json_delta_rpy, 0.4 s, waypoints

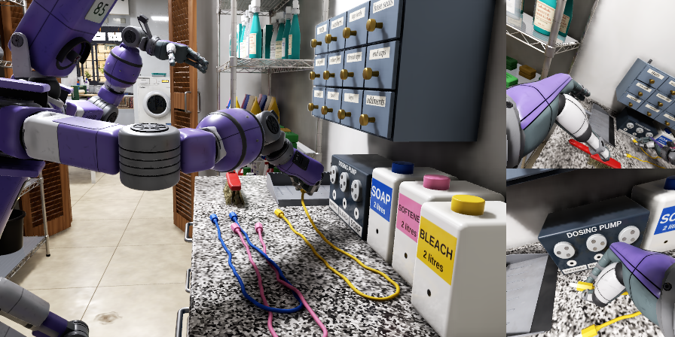R 695 -189 82, 29 59 -75, 80 -58 -14, 5, tips 14 30 124, 16 56 125, 7 44 65, -10 42 57. L 499 277 388, 27 -81 -51, -95 -30 -2, 96, tips 15 12 123, 21 -106 124, 4 -106 125, -13 -107 122. Base. Camera 246 -1057 338, 33 92 -21, 94 -33 2

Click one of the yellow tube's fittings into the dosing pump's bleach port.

{"right": {"position": {"x": 1.9, "y": -10.0, "z": 0.3}, "rotation": {"roll": 3.2, "pitch": 3.7, "yaw": -16.4}, "grip": 0.00, "thumb": {"thumb_x": 4.2, "thumb_y": 28.2, "thumb_z": -10.9}, "index": {"index_x": 4.9, "index_y": -25.7, "index_z": -12.3}, "middle": {"middle_x": 0.0, "middle_y": 1.0, "middle_z": -2.3}, "ring": {"ring_x": -0.5, "ring_y": 1.0, "ring_z": -0.9}}, "base": {"forward": -0.1, "left": -0.2, "turn_left": 0.0}}
